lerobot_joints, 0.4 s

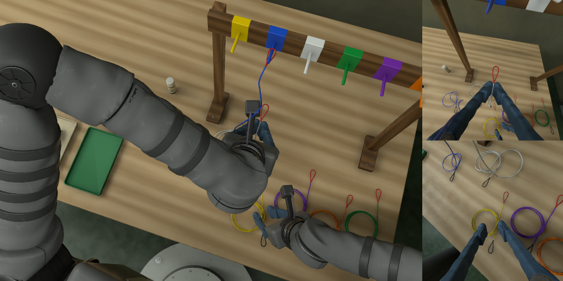R joints 95 44 -129 137 -147 49 -133, 351 -83 62, 17 41 -90, 77 -63 -14, 26. L joints 141 8 -120 127 -118 76 100, 468 14 324, 64 7 -76, 10 -100 0, 0. Camera 178 -36 1142, 26 15 -95, 44 -90 -2
{"right_j1.pos": 95.5, "right_j2.pos": 44.4, "right_j3.pos": -128.8, "right_j4.pos": 137.4, "right_j5.pos": -146.6, "right_j6.pos": 49.5, "right_j7.pos": -132.8, "right_grip.pos": 21, "left_j1.pos": 140.5, "left_j2.pos": 8.4, "left_j3.pos": -119.7, "left_j4.pos": 126.8, "left_j5.pos": -118.5, "left_j6.pos": 76.5, "left_j7.pos": 99.8, "left_grip.pos": 0}

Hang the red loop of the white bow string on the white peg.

{"right_j1.pos": 95.5, "right_j2.pos": 44.4, "right_j3.pos": -128.8, "right_j4.pos": 137.4, "right_j5.pos": -146.6, "right_j6.pos": 49.5, "right_j7.pos": -132.8, "right_grip.pos": 21, "left_j1.pos": 149.8, "left_j2.pos": -2.0, "left_j3.pos": -120.3, "left_j4.pos": 122.8, "left_j5.pos": -128.1, "left_j6.pos": 82.5, "left_j7.pos": 106.8, "left_grip.pos": 0}
